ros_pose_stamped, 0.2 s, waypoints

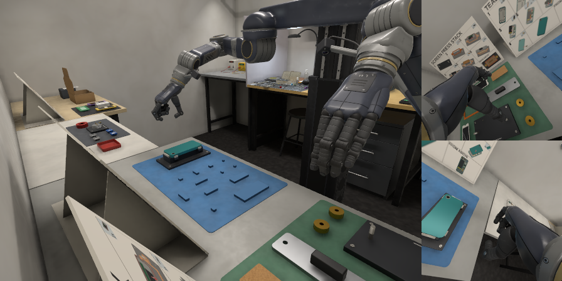R 397 -378 108, 0 0 -100, 99 -13 0, 29, tips 16 16 107, 16 78 107, 6 43 74, -10 40 66, -21 39 60. L 430 268 193, 0 0 -100, -100 0 0, 96, tips 15 12 123, 21 -106 124, 4 -106 125, -13 -107 122, -28 -104 102. Base. Camera 836 436 386, -57 -73 -38, -77 63 -5
right_pose: {position: {x: 0.3973, y: -0.3776, z: 0.1076}, orientation: {x: 0.751, y: 0.660, z: 0.002, w: 0.001}}
right_gripper: {position: 0.0292}
right_thumb: {thumb_x: 0.0161, thumb_y: 0.0163, thumb_z: 0.1070}
right_index: {index_x: 0.0160, index_y: 0.0777, index_z: 0.1073}
right_middle: {middle_x: 0.0062, middle_y: 0.0433, middle_z: 0.0742}
right_ring: {ring_x: -0.0097, ring_y: 0.0403, ring_z: 0.0661}
right_little: {little_x: -0.0210, little_y: 0.0390, little_z: 0.0597}
left_pose: {position: {x: 0.4297, y: 0.2676, z: 0.1926}, orientation: {x: 0.707, y: -0.707, z: -0.001, w: 0.001}}
left_gripper: {position: 0.0960}
left_thumb: {thumb_x: 0.0151, thumb_y: 0.0120, thumb_z: 0.1231}
left_index: {index_x: 0.0211, index_y: -0.1057, index_z: 0.1242}
left_middle: {middle_x: 0.0040, middle_y: -0.1062, middle_z: 0.1253}
left_ring: {ring_x: -0.0125, ring_y: -0.1069, ring_z: 0.1215}
left_little: {little_x: -0.0281, little_y: -0.1044, little_z: 0.1022}
base: {forward: 0.0000, left: 0.0000, turn_left: 0.000}

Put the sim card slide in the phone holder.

finished: true
